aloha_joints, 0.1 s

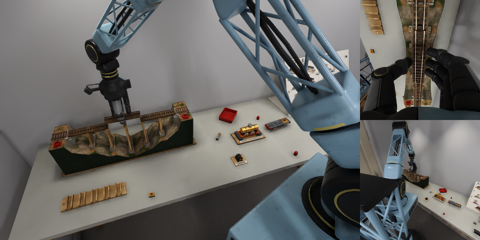R joints -19 41 0 86 1 53 38, 775 240 211, 0 0 -100, 94 -34 0, 32, tips 0 -31 176, 30 24 177, 0 24 178, -30 24 178. Torso joints 608. Camera 81 401 731, 64 -42 -65, -57 -82 -4
[-0.327, 0.721, -0.006, 1.505, 0.009, 0.917, 0.659, 0.21, 0.000, -0.031, 0.176, 0.030, 0.024, 0.177, 0.000, 0.024, 0.178, -0.030, 0.024, 0.178, 0.608]

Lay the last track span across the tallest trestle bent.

[-0.324, 0.729, -0.004, 1.507, 0.008, 0.907, 0.650, 0.11, 0.000, -0.024, 0.173, 0.030, 0.020, 0.177, 0.000, 0.019, 0.176, -0.030, 0.020, 0.177, 0.608]
